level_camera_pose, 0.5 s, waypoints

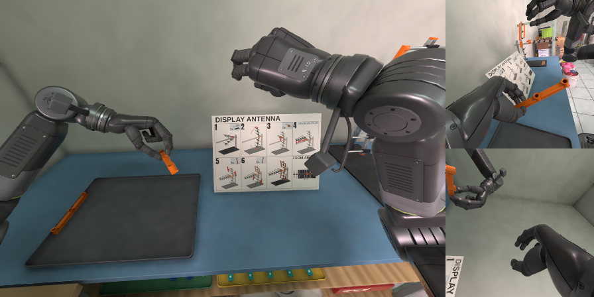R 54 72 341, -21 29 93, -86 -52 -4, 28, tips 15 25 125, 24 68 125, 6 68 125, -10 40 66, -22 39 59. L -162 250 331, 47 84 -26, -77 25 -59, 8, tips 14 -36 124, 23 -59 125, 6 -59 125, -10 -43 56, -22 -42 51. Base. Head 9 29. Camera 516, -1 58 81, 100 2 0
R514518335479529593414448496028t500500500i500500500m500500500r500500500l500500500 L460562333547584474423525441008t500500500i500500500m500500500r500500500l500500500 B500500500 E500500

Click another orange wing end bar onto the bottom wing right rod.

R513519337479529593415448496028m500501500 L467548336567571478448524418000t501490497i499506498m500505498 E499499
